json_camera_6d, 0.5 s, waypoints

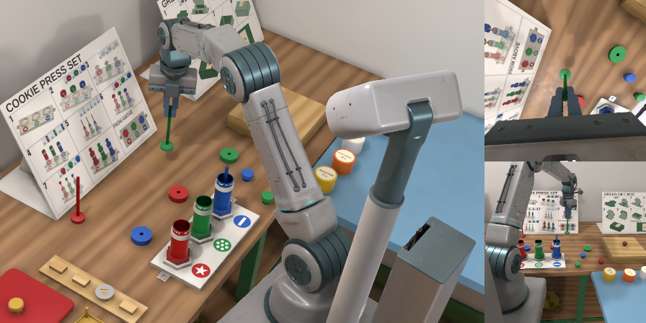R -176 -123 1946, -13 74 66, 99 8 10, 7. Base. Camera 1367, 13 -75 -65
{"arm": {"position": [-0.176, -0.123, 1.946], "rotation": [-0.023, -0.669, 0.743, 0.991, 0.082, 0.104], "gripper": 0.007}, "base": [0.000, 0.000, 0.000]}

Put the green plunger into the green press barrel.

{"arm": {"position": [-0.105, -0.071, 1.784], "rotation": [-0.137, -0.668, 0.731, 0.982, 0.008, 0.191], "gripper": 0.004}, "base": [0.000, 0.000, 0.000]}
